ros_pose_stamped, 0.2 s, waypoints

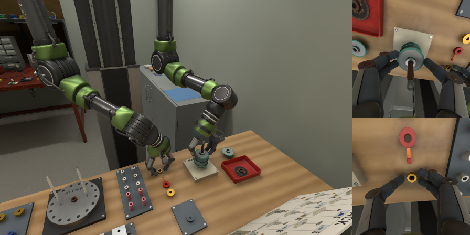R 343 84 17, 1 0 -100, 0 -100 0, 28, tips 0 -23 145, 12 22 147, -12 22 147. L 394 242 95, 0 0 -100, 9 -100 0, 51, tips 0 34 145, 12 -33 147, -12 -34 147. Base. Camera 821 -75 561, -78 37 -51, 41 91 3
right_pose: {position: {x: 0.3433, y: 0.0838, z: 0.0169}, orientation: {x: -1.000, y: -0.002, z: -0.003, w: 0.000}}
right_gripper: {position: 0.0276}
right_thumb: {thumb_x: 0.0000, thumb_y: -0.0228, thumb_z: 0.1451}
right_index: {index_x: 0.0115, index_y: 0.0219, index_z: 0.1467}
right_middle: {middle_x: -0.0115, middle_y: 0.0217, middle_z: 0.1467}
left_pose: {position: {x: 0.3944, y: 0.2424, z: 0.0949}, orientation: {x: -0.999, y: -0.046, z: -0.001, w: 0.001}}
left_gripper: {position: 0.0508}
left_thumb: {thumb_x: 0.0000, thumb_y: 0.0343, thumb_z: 0.1449}
left_index: {index_x: 0.0115, index_y: -0.0331, index_z: 0.1467}
left_middle: {middle_x: -0.0115, middle_y: -0.0340, middle_z: 0.1467}
base: {forward: 0.0000, left: 0.0000, turn_left: 0.000}

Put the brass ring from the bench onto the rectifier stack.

right_pose: {position: {x: 0.3433, y: 0.0848, z: 0.0164}, orientation: {x: -1.000, y: -0.011, z: -0.003, w: 0.000}}
right_gripper: {position: 0.0189}
right_thumb: {thumb_x: 0.0000, thumb_y: -0.0189, thumb_z: 0.1452}
right_index: {index_x: 0.0115, index_y: 0.0170, index_z: 0.1467}
right_middle: {middle_x: -0.0115, middle_y: 0.0167, middle_z: 0.1467}
left_pose: {position: {x: 0.3939, y: 0.2426, z: 0.0952}, orientation: {x: -0.999, y: -0.046, z: -0.001, w: 0.001}}
left_gripper: {position: 0.0479}
left_thumb: {thumb_x: 0.0000, thumb_y: 0.0353, thumb_z: 0.1449}
left_index: {index_x: 0.0115, index_y: -0.0321, index_z: 0.1467}
left_middle: {middle_x: -0.0115, middle_y: -0.0330, middle_z: 0.1467}
base: {forward: 0.0001, left: -0.0001, turn_left: 0.000}
